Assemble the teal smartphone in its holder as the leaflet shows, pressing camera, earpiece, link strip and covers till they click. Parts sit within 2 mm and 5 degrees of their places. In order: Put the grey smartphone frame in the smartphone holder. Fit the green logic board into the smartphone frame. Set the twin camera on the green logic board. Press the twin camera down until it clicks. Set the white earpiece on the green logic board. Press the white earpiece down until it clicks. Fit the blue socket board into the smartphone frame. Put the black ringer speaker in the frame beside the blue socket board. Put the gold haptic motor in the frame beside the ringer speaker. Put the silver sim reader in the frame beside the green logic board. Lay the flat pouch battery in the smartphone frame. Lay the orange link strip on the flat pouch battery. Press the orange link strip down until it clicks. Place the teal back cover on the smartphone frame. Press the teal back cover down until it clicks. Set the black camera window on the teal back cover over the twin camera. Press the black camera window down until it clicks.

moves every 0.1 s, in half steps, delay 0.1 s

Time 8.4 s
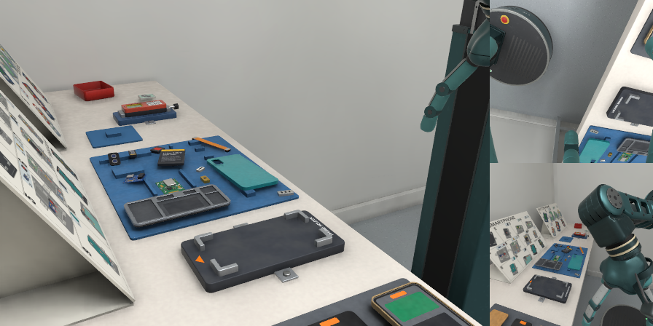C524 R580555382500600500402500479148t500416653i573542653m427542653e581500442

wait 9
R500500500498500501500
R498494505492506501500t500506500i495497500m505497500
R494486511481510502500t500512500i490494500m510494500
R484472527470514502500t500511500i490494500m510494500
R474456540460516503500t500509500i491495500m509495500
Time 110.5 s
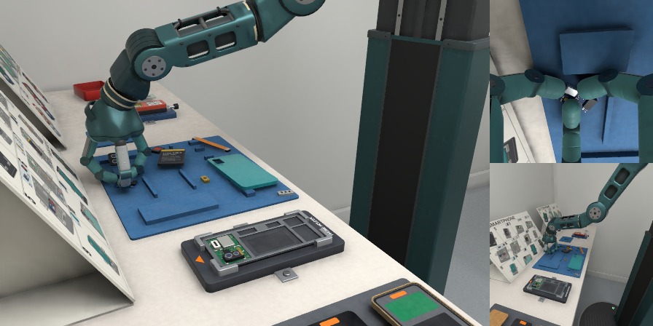C524 R447596433500600500599500490013t500486637i513507636m487507636e523514448

Rt500505500i495497500m504497500
Rt500501499i498499498m501499499
Rt500502498i495497496m504498497
Rt500502497i495497495m504498496
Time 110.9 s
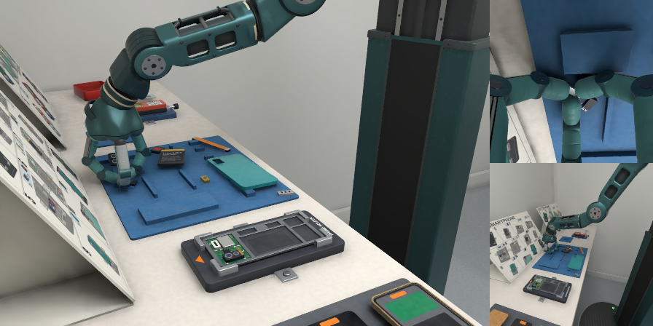C524 R447596433500600500600500490008t500489637i511507638m490506637e523514448

R500504500t500502498
hold
R500504500
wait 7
R500484500500504500500
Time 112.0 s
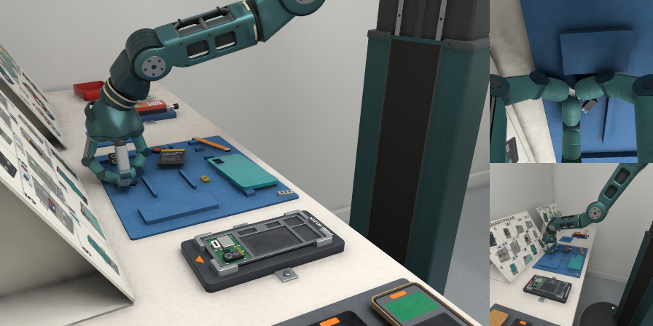C524 R447596433500600500600500490008t500488636i511507637m489506636e523514448

R507466497500510500500
R537454479500520500500t500501500i495498497
R572458459503528501500i496498497m503499498
R596474446503534501500i495498497m504498498
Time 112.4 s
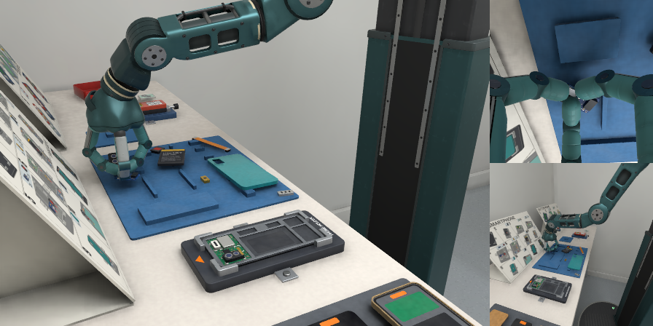C524 R451590430500600500598500480008t500488636i511506637m490506636e531517448

R607488439503538501500t500502499
R608498439503542501500t500502498m504498497
R606502438503542501500i495498496
R607502439503544501500
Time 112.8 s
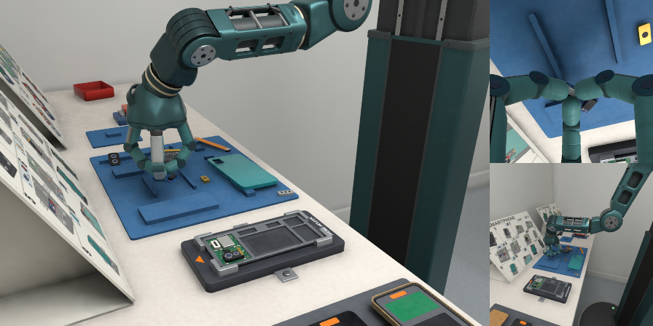C524 R473587418498600502589502454008t500488636i511506637m490506636e544520447

R608502439503544501500
R608500439503544501500i495498497
R610498438502542499500
R608494439502542499500
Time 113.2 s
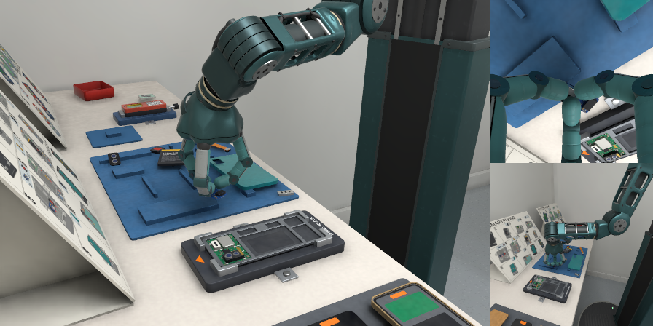C524 R492587408497600504574505432008t500488636i511506636m490506636e548521444

R608492437500538500500
R607500439493530503500
R600510444486522504500
R576522460491516500500
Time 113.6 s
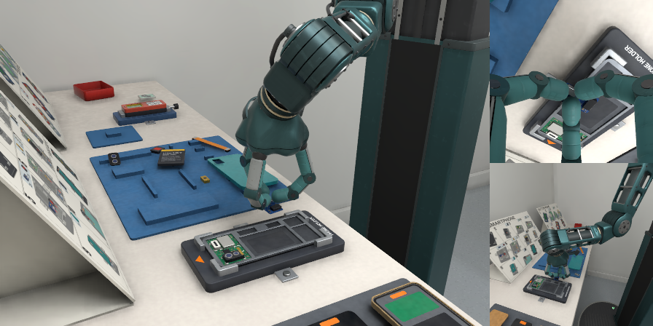C524 R516587394495600503552505415008t500488636i511506636m490506636e553520438

R546530475502512495500
R520522487505508496500
Rt500502499i496498497
Ri496499498m503499498
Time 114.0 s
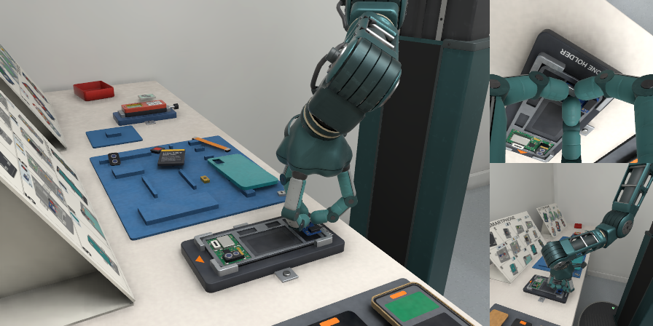C524 R525591389496600503545504411008t500488636i511506636m490506636e553519434

Rt500501499i496499498
Ri496499498
Ri496499498
R499502498504500498500
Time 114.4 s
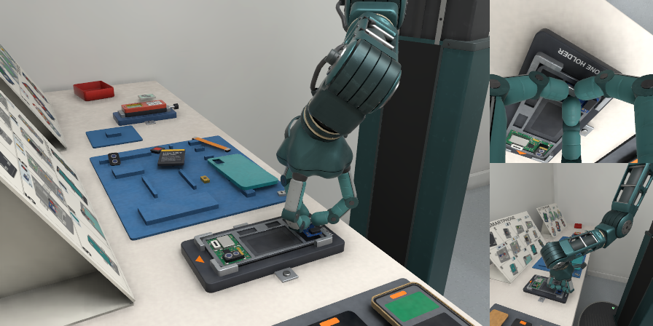C524 R525591389496600503545504411008t500488636i511506637m490506636e553519434

R497504497508502494500
R495506498508502494500
R497506499
R501506502502500499500
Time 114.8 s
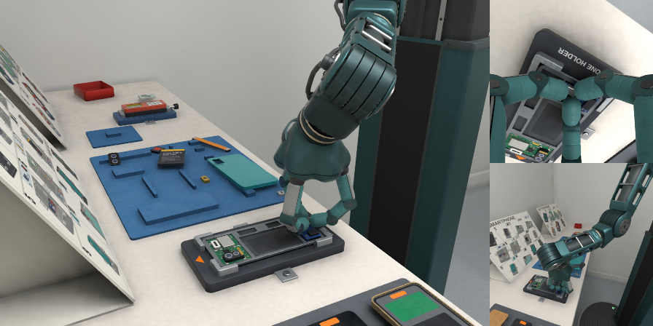C524 R524592389499600507545507411008t500487636i511506636m490506636e551517430

R502502499
R499500498
R498500496
R498502496496500502500
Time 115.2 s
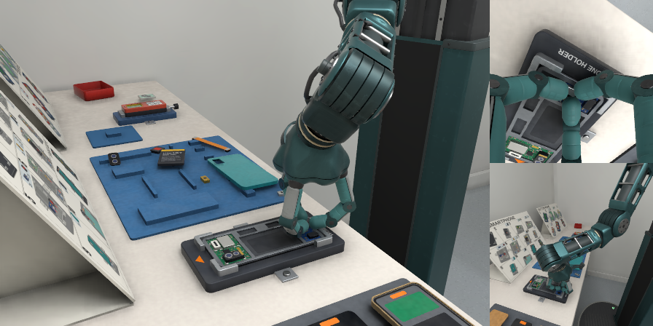C524 R525592389499600507545507411008t500487636i511506637m490506636e551517430

R500502500494500505500
R501502502492500506500t500501500i498499499m501499499
R501500502t500501500i500500501m501500500
Rt500499500i501501500m499501500
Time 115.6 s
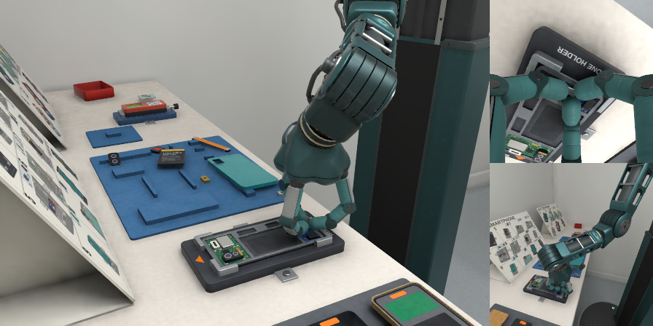C524 R524593389497600504544505411008t500487636i511506637m490506636e552518432

Rt500498500i502501500m498501500
hold
hold
R500498500498500501500
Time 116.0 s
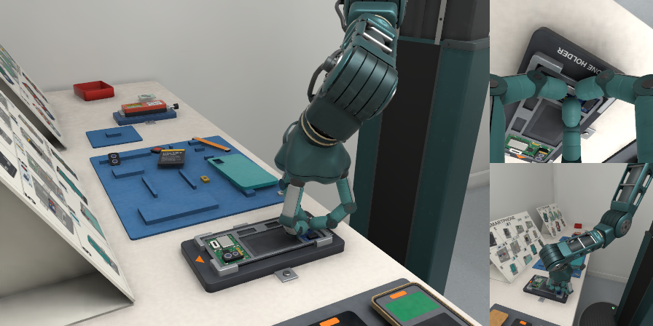C524 R524593389497600503544504411011t500486637i511507636m488507636e552518432

R501492502494498501500i502501501
R501482502490494502500
R501474502486490504500
R501470502485490505500
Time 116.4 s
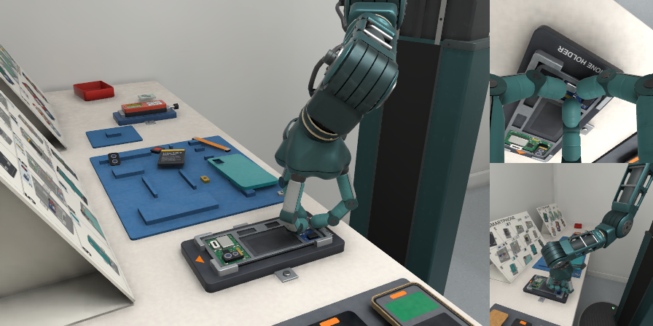C524 R524590389496600498547500412013t500485636i513507637m488507636e554520438

R501470502486490504500
R501476502491494504500
Ri500500499
R500498500498498501500
